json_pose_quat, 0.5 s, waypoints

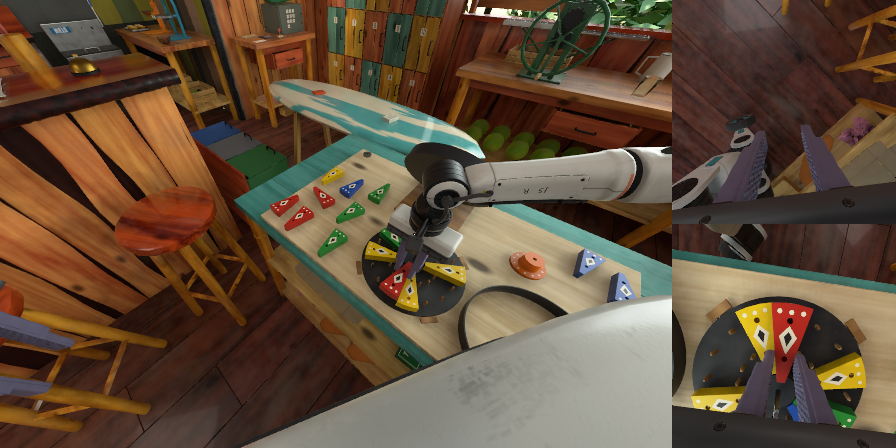R 355 -272 73, 0 0 -100, 87 50 0, 25. L 330 349 183, 0 0 -100, 99 -13 0, 45. Base. Head -18 49. Camera 144 -24 555, 63 -21 -75, -31 -95 0
{"right": {"position": [0.355, -0.272, 0.073], "rotation": [0.001, 0.502, 0.865, 0.000], "gripper": 0.025}, "left": {"position": [0.330, 0.349, 0.183], "rotation": [0.000, -0.751, -0.660, 0.003], "gripper": 0.045}, "base": [0.000, 0.000, 0.000], "head": [-0.319, 0.851]}

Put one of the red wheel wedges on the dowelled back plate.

{"right": {"position": [0.355, -0.272, 0.055], "gripper": 0.036}, "left": {"rotation": [0.000, -0.748, -0.663, 0.003]}, "base": [0.000, 0.000, 0.001]}
